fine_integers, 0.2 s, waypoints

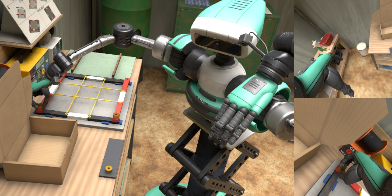R 602 -454 920, 0 0 -100, 87 -49 0, 14, tips 15 34 123, 25 62 124, 5 65 125, -10 41 61, -21 39 56. L 413 323 1268, 0 0 -100, -100 0 0, 96, tips 15 12 123, 21 -106 124, 4 -106 125, -13 -107 122, -28 -104 102. Base. Camera 933 633 1701, -54 -64 -55, -80 59 9
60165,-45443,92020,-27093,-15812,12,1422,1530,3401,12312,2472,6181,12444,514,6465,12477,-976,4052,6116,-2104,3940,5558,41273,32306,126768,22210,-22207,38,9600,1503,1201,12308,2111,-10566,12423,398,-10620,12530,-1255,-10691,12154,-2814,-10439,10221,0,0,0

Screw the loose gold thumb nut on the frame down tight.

60184,-45488,92063,-30046,-9099,143,0,1730,5551,11408,2164,5031,12094,520,5015,11925,-981,4057,5944,-2052,4039,5359,41268,32314,126790,22210,-22205,48,9600,1502,1201,12308,2111,-10566,12423,398,-10620,12530,-1255,-10691,12154,-2814,-10439,10221,-5,22,0
